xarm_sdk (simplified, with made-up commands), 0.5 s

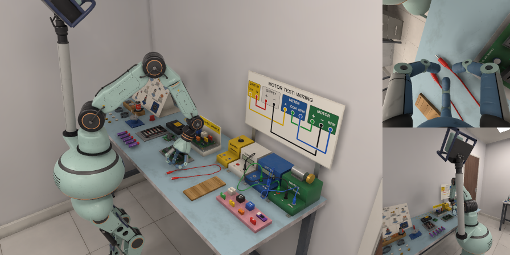R 283 -201 38, -53 5 -85, 85 -7 -53, 26, tips 0 -21 132, 18 11 133, -19 10 132. Base. Camera -390 -1388 998, 49 73 -48, 83 -56 -2
arm.set_servo_cartesian([283.0, -201.0, 38.4, -148.0, -0.2, 85.1])
arm.set_gripper_position(157)
arm.move_thumb(0.0, -21.0, 132.2)
arm.move_index(18.2, 10.6, 132.7)
arm.move_middle(-18.6, 10.4, 132.5)
base.move(0.0, 0.0, 0.0)

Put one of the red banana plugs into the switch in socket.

arm.set_servo_cartesian([279.7, -202.3, 34.7, -148.0, 0.1, 84.6])
arm.set_gripper_position(158)
arm.move_thumb(0.0, -21.5, 132.5)
arm.move_index(18.0, 10.5, 132.5)
arm.move_middle(-18.9, 10.5, 132.5)
base.move(0.1, 0.0, 0.0)
